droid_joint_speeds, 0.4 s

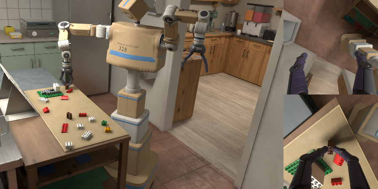R joints 92 80 -118 119 -67 -12 17, 245 -452 51, 0 0 -100, -34 94 0, 10, tips 0 -15 146, 0 12 147. L joints 137 -2 93 94 85 46 -93, 300 500 383, 0 0 -100, 0 -100 0, 126, tips 0 75 146, 0 -74 147. Torso joints 597. Base. Camera 1877 733 831, -87 -30 -38, -36 93 9

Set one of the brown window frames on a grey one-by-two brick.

[0.17, 0.06, 0.14, 0.11, -0.28, 0.13, 0.26, 1.00, 0.000, 0.033, -0.024, 0.000, -0.046, -0.045, 0.00, 0.00, 0.00, 0.00, 0.00, 0.00, 0.00, 0.00, 0.000, 0.000, 0.000, 0.000, 0.000, 0.000, 0.000, 0.000, 0.000, 0.000]
